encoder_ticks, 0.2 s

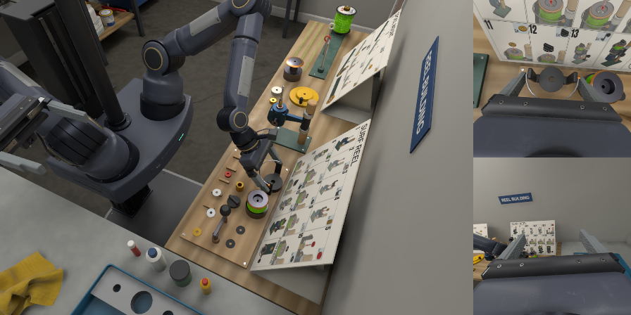R joints 15 -73 -20 136 32 46 114, 215 -310 413, 99 13 -7, 13 -99 -2, 110. L joints -1 53 32 111 70 -52 107, 522 28 52, 61 -1 -80, -2 -100 0, 104. Torso joints 493. Base. Camera 624 -494 802, -24 57 -79, 91 41 2
2213,1222,1816,3591,2410,2574,3344,110,2038,2654,2412,3311,2843,1454,3262,104,493,0,0,2048

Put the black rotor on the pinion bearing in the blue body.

2213,1222,1816,3591,2410,2574,3344,110,2040,2675,2400,3310,2811,1455,3287,104,493,0,0,2048
